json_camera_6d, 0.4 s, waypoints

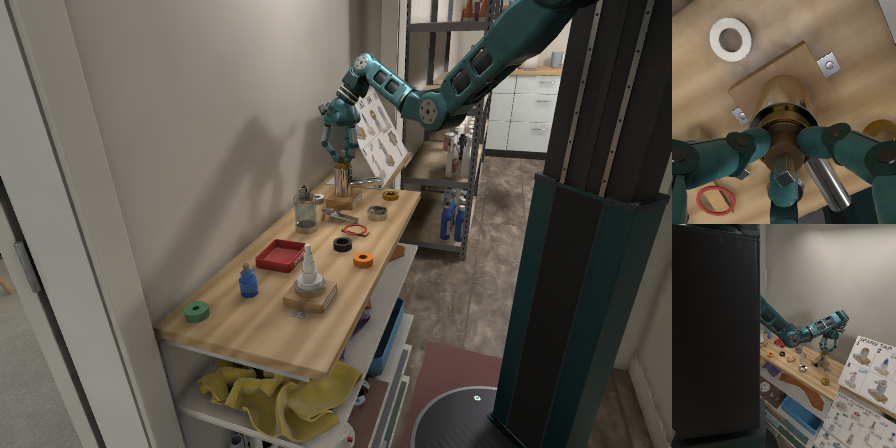R 20 -190 1191, 3 90 43, 99 -9 11, 19, tips 0 -18 152, 16 9 152, -15 8 152. Base. Camera 1381, -3 -90 -43
{"arm": {"position": [0.020, -0.190, 1.191], "rotation": [-0.140, -0.420, 0.897, 0.990, -0.086, 0.114], "gripper": 0.019, "thumb": [0.000, -0.018, 0.152], "index": [0.016, 0.009, 0.152], "middle": [-0.015, 0.008, 0.152]}, "base": [0.000, 0.000, 0.000]}

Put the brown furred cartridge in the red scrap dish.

{"arm": {"position": [0.019, -0.223, 1.164], "rotation": [-0.140, -0.421, 0.896, 0.990, -0.086, 0.114], "gripper": 0.004, "thumb": [0.000, -0.007, 0.147], "index": [0.001, 0.001, 0.144], "middle": [0.001, -0.001, 0.144]}, "base": [0.000, 0.000, 0.000]}
